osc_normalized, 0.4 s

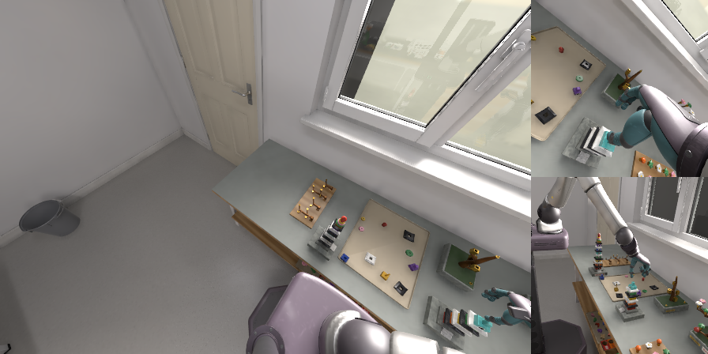R 446 -374 222, -3 2 -100, 100 -1 -3, 55, tips 15 12 124, 24 81 125, 6 82 126, -10 41 66, -21 39 59. Base. Camera -1 196 932, 48 37 -80, 61 -79 0

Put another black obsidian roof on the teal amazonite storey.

[0.548, 0.354, -0.262, 0.004, -0.012, 0.064, -0.14, 0.000, 0.000, 0.000, 0.000, 0.000, 0.000, 0.000, 0.000, 0.000, 0.000, 0.000, 0.000, 0.000, 0.000, 0.000, 0.000, 0.000, 0.000]
